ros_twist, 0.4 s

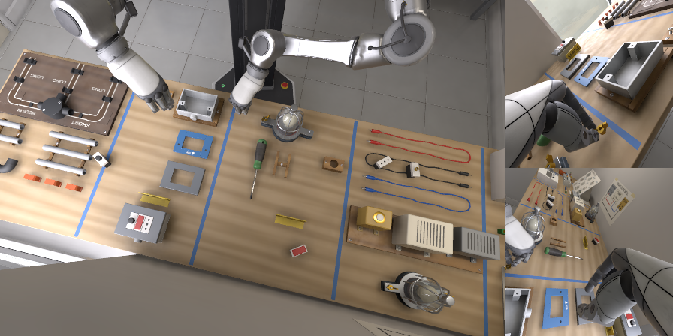R 514 -265 1083, 0 0 -100, 70 71 0, 11, tips 15 31 134, 17 70 135, 6 46 80, -11 43 71. L 425 -69 885, 0 0 -100, -80 61 0, 0, tips 17 -40 135, 18 -54 135, 7 -47 72, -11 -44 63. Base. Camera 865 -52 1675, -27 2 -96, 2 100 2

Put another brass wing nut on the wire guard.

right_twist: {linear: {x: 0.000, y: 0.000, z: 0.000}, angular: {x: 0.00, y: 0.00, z: 0.00}}
right_gripper: {position: 0.011}
right_thumb: {thumb_x: 0.000, thumb_y: 0.000, thumb_z: 0.000}
right_index: {index_x: 0.000, index_y: 0.000, index_z: 0.000}
right_middle: {middle_x: 0.000, middle_y: 0.000, middle_z: 0.000}
right_ring: {ring_x: 0.000, ring_y: 0.000, ring_z: 0.000}
left_twist: {linear: {x: 0.103, y: 0.108, z: 0.172}, angular: {x: 0.00, y: 0.00, z: 0.10}}
left_gripper: {position: 0.000}
left_thumb: {thumb_x: 0.000, thumb_y: 0.000, thumb_z: 0.000}
left_index: {index_x: -0.002, index_y: -0.003, index_z: 0.003}
left_middle: {middle_x: -0.002, middle_y: -0.003, middle_z: -0.008}
left_ring: {ring_x: 0.000, ring_y: -0.007, ring_z: -0.008}
cmd_vel: {linear: {x: 0.000, y: 0.000}, angular: {z: 0.000}}
